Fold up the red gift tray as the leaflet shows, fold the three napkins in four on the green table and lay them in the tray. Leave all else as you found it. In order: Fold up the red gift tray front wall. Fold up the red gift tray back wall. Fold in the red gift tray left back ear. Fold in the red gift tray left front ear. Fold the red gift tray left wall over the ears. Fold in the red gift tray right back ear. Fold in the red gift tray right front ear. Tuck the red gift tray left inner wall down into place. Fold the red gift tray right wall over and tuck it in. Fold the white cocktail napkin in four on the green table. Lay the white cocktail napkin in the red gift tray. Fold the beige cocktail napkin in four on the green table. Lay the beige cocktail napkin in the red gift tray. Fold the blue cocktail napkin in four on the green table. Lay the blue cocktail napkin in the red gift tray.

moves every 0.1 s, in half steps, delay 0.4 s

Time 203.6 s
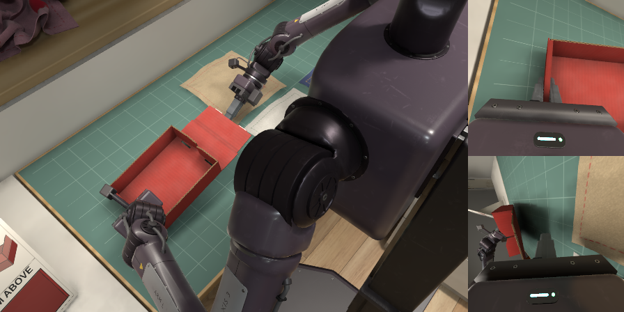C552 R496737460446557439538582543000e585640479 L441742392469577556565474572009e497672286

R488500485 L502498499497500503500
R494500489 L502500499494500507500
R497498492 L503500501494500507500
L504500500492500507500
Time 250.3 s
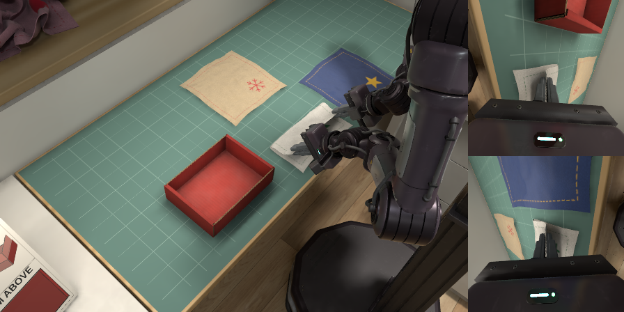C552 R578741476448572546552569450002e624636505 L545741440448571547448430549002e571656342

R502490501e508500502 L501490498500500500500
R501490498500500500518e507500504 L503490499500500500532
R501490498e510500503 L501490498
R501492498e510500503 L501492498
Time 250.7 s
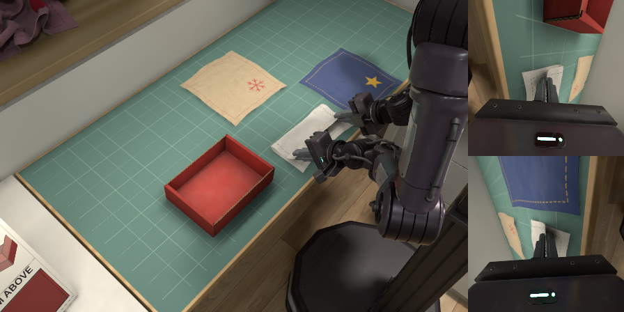C552 R579743474445567549549574454002e628643499 L546743439445567550452426546002e572656342

hold
R501498498
hold
hold
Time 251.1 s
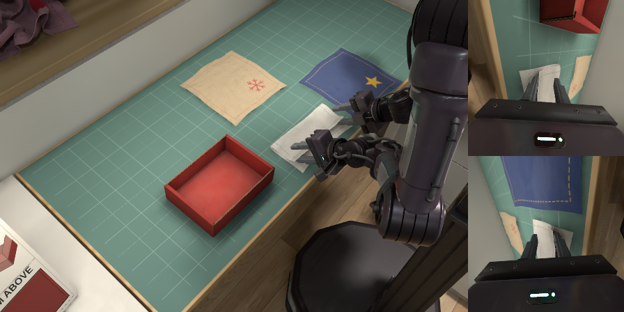C552 R580741475445567549549574454034e629643500 L546741439445567550452426546034e572656341

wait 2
R508498493 L508498493
R517498484e510508494 L517498484498500499500
R523496478497500496500e520512493 L523496478497500496500
R526494477496500495500e524510497 L524494477497500496500
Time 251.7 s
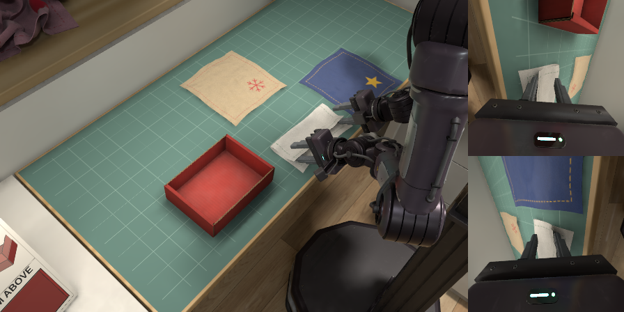C552 R579740475445567549548574454034e630643500 L546741439445567550452426546034e572656341

R518492483495500493500e528500508 L518490483494500494500
R510488490491500488500e533488522 L512488491491500488500
R506480492484500483500e553478537 L505480496484500483500
R506476494481500481500e571474541 L506476494480500478500
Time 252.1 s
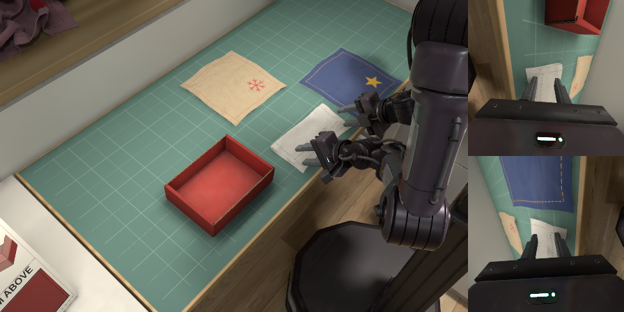C552 R584740471446569548550572452034e633645498 L551740435446569549450427547034e573655338

R506478494479500480500e579476531 L507478495480500478500
R504484493480500478500 L506486494480500478500
R501488498482500479500 L501490498482500479500
R496492503482498479500 L496494503482500479500
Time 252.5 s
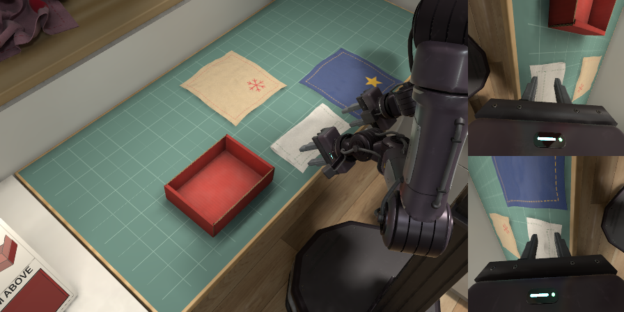C552 R585737469454578541557562446034e640643503 L552737433453578542443438554034e572653336

R493496505482498479500 L492496507482500479500
R490496510481500481500 L488496509482500479500
R485496515481500481500 L486496513484500480500
R484498517484500480500 L485498515483500482500
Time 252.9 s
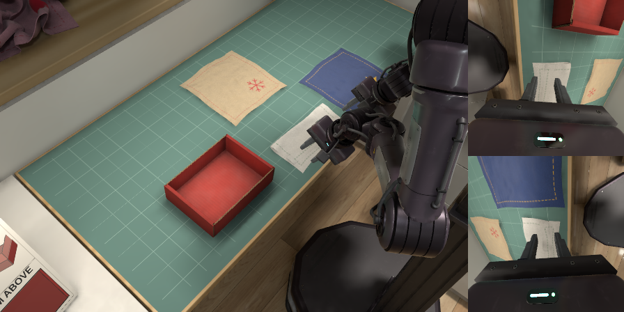C552 R585733468469591527567541438034e661640506 L553734433470591527434459563034e570653336

R487498516486500483500 L487498511485500485500
R490498510491498488500 L489498508491500488500
R495498504495498493500
L500500500498500499500
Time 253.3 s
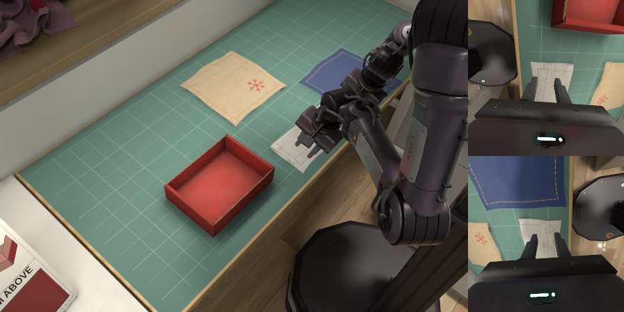C552 R582733471484598514571521433034e667647495 L549733436484598514429479567034e574657343

hold
hold
hold
hold
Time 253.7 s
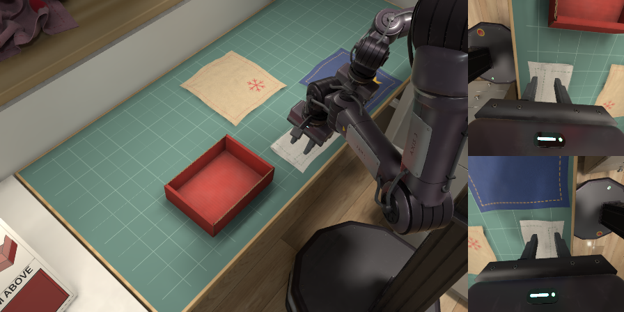C552 R581733473490599509573513433034e665651490 L548733437490599509428486568034e577658347

R498500499
hold
hold
R501500498
hold
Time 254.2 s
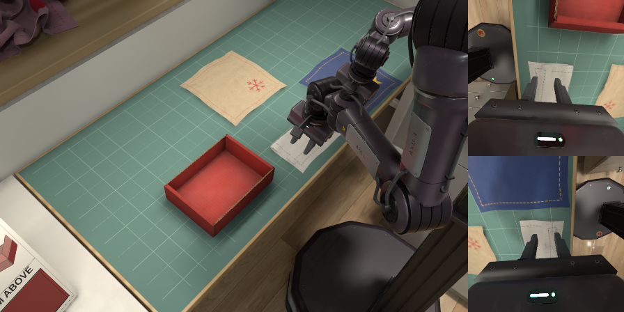C552 R581733473490599509573514433034e664651490 L548733437490599509428486568034e577658348

hold
R494502506498500499500 L495502504499500497500
R488504514497500496497 L486504513497500496497
R481508519495500493500e464510494 L479508523496500495500
R476512523493500492500 L474512527495500493500
R474514523494500494500 L475514525493500492500
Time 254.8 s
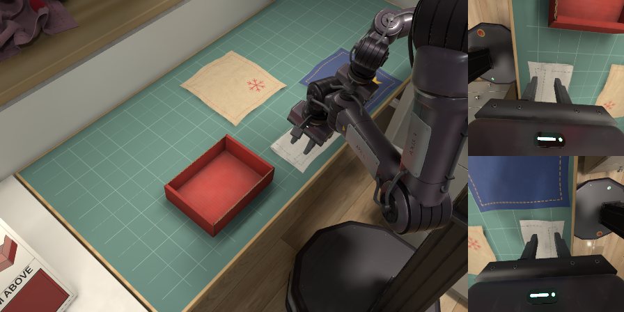C552 R581733473490599509573513433034e664651490 L548733438490599509428486568034e576658348

R478514520496500495500 L477514522494500494500
R482514517496500495500 L480514516496498495500
R483516516496500495500 L483514516497500496500
R483518514497500496500 L483516516497500496500
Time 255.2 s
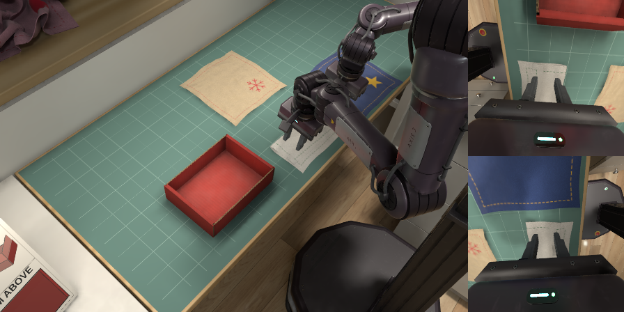C552 R575736479495600504573506432031e655653488 L542736444496600505427494568031e577661359

R485518515497500496500 L483520514497500496500
R488518509 L488520509
R495518504 L493518505498500499500
R500514500500500500500 L499516502
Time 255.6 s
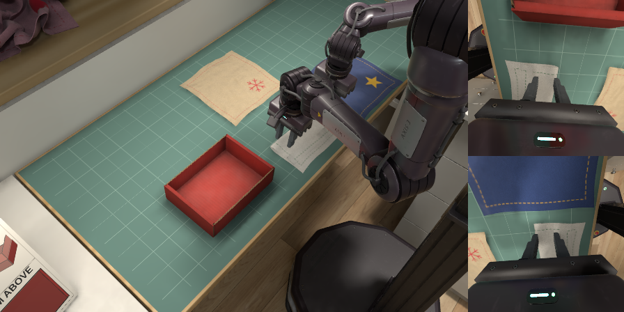C552 R572740483498600501573502432031e650653488 L538739447498600502427498568031e576661366

R501514498 L501514498
R499510497 L502512496
R501506498 L501506498
R501502498
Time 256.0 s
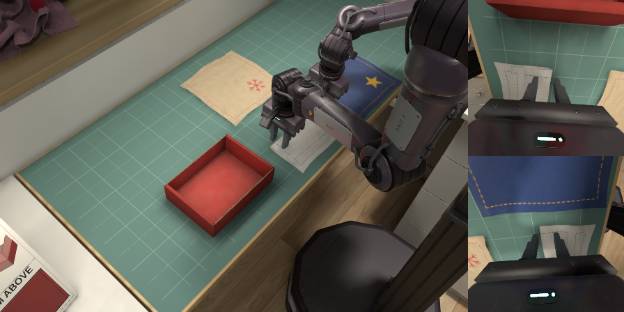C552 R570744485500600500573500432031e645653488 L536744450500600500427500568031e574662371

L501500498
hold
L501500498
hold
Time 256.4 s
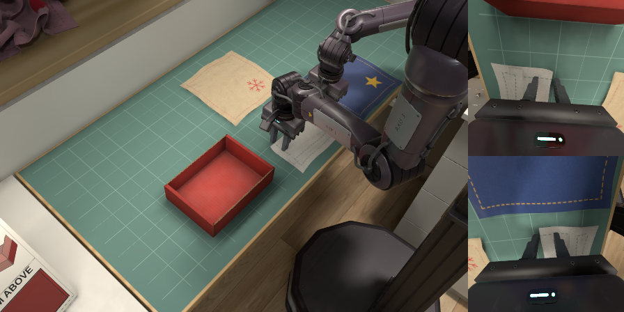C552 R569746485500600500573500432031e644653488 L536746449500600500427500568031e574662372

R501500498
hold
R501500498 L501500498
R501502498 L501504498
R501504498 L501506498
R501506498 L501508498
R501506498500500500494 L501506498500500500494
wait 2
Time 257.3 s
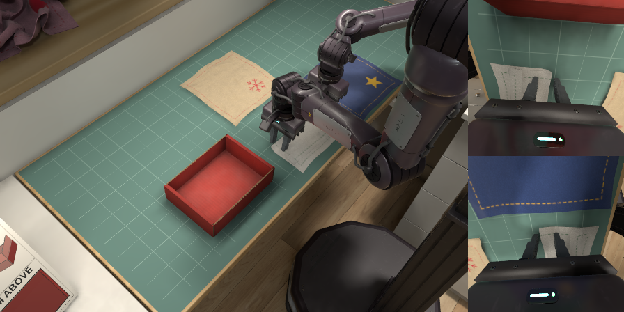C552 R569746485500600500573500432031e644653488 L536746450500600500427500568031e573662373

R501504498
hold
R500504500 L498504499502500501497
hold
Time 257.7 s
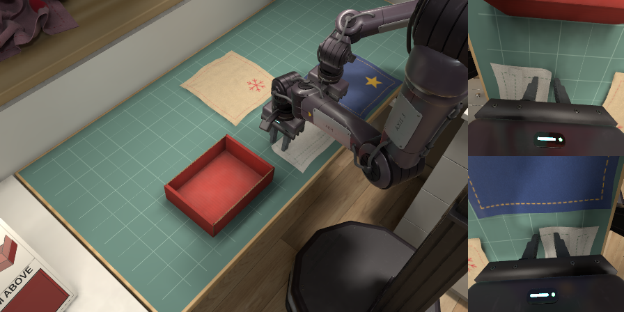C552 R569746485500600500574500432031e644653488 L536747450500600499427501568031e573662373

L498506499
R500506500500502500492 L498506499502500501495
hold
hold
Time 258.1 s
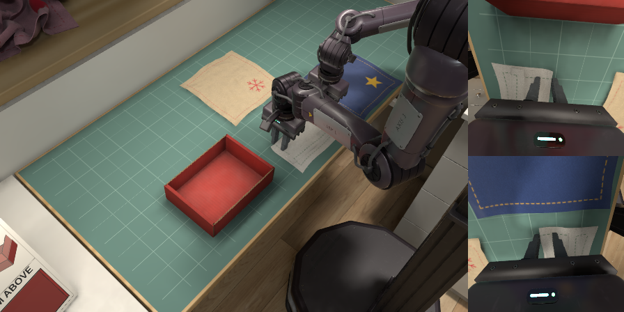C552 R570746484500600500573499432025e644653488 L536747449500600499427501568024e573662373

hold
R502506501502500501494 L498506499502500501493
hold
R500504500 L500506496500500500500
hold
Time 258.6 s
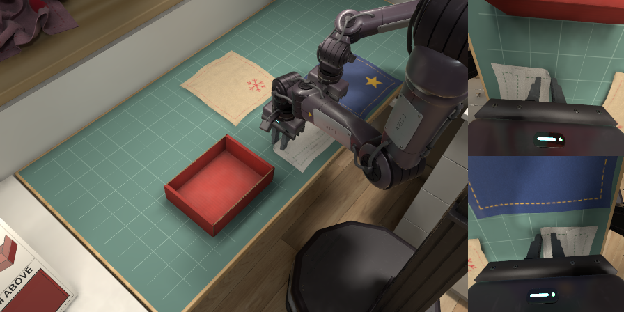C552 R569746484501600499573499432019e643653488 L536747449500600500427500568020e573662373

R500504500499500502496 L500506496500500500495
hold
L499506497
R501506503502500501500
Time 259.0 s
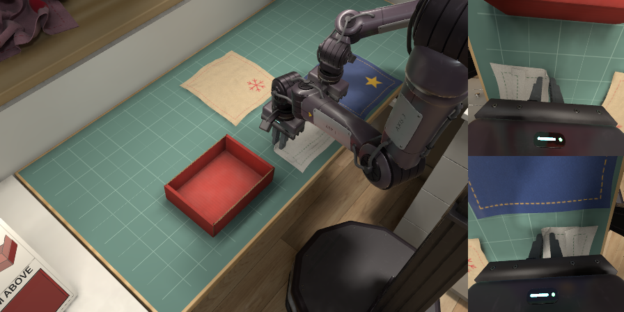C552 R569746484501600500573499432014e643653488 L536746450500600500427500568014e573662373

R501506503502500501497 L499506497500500500497
hold
R502504501 L498508499502500501505
hold
L499506497500500500495
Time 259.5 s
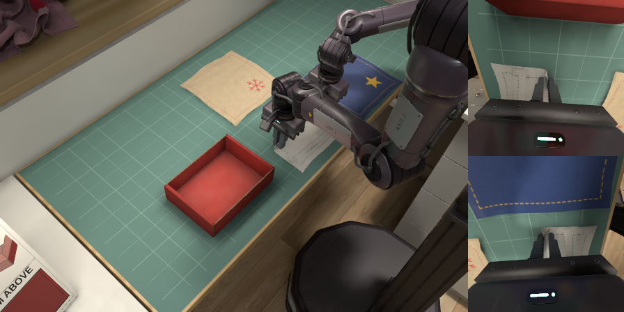C552 R570746484500600499573499432010e644653488 L536747450500600500427500568009e573662373

R503506499 L499506497500500500500
hold
L502508496
hold
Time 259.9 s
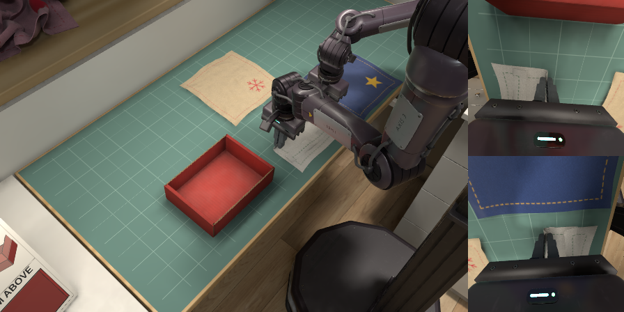C552 R569746484500600500573500432005e644653488 L536747450500600500427500568006e573662373

hold
hold
hold
L499506497
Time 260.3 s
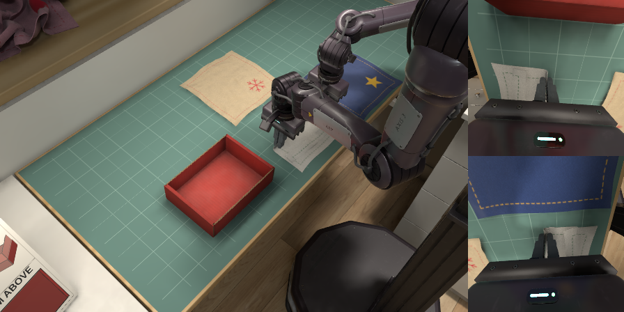C552 R569746484500600500573500432005e644653488 L536747450500600500427500568002e573662373

R503504499
hold
R503506499
L499508497
hold
hold
L499506497
hold
hold
L499508497
hold
hold
hold
L499506497
hold
hold
R503504499 L499508497
hold
R503506499
L499506497
hold
hold
L499508497
hold
hold
hold
L499506497
hold
hold
L499508497
hold
hold
hold
L499506497
hold
hold
L499508497
hold
hold
hold
L499506497
hold
hold
L499508497
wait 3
R503504499
hold
R503502499
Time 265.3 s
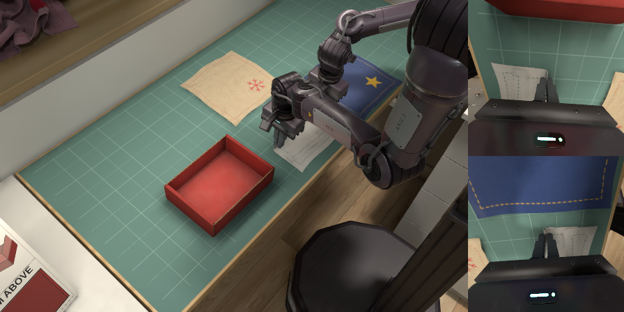C552 R569746484500600500573500432005e644653488 L536747450500600500427500568002e573662373

hold
R501500498
hold
R501500498500500500495
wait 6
R503494499 L502500496
